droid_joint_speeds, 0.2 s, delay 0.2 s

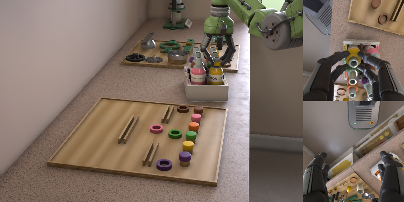R joints -8 -54 89 83 105 165 24, 356 -157 219, 0 0 -100, 0 100 0, 126, tips 18 -74 147, 18 74 147, -18 74 147, -18 -74 147. L joints -14 -11 51 72 120 147 4, 468 98 133, -1 0 -100, 65 76 0, 19, tips 19 18 146, 18 -17 146, -18 -17 146, -18 17 146. Torso joints 788. Base. Camera -437 1155 591, 70 -60 -40, -65 -76 0

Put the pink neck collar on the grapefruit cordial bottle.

[0.00, 0.00, 0.00, 0.00, 0.00, 0.00, 0.00, 0.00, 0.000, 0.000, 0.000, 0.000, 0.000, 0.000, 0.000, 0.000, 0.000, 0.000, 0.000, 0.000, 0.32, -0.38, 0.54, -0.08, -0.19, 0.22, -0.60, 0.74, 0.000, -0.006, 0.005, 0.000, 0.004, 0.005, 0.000, -0.006, 0.005, 0.000, -0.003, 0.005, 0.000, 0.000, 0.000, 0.00]
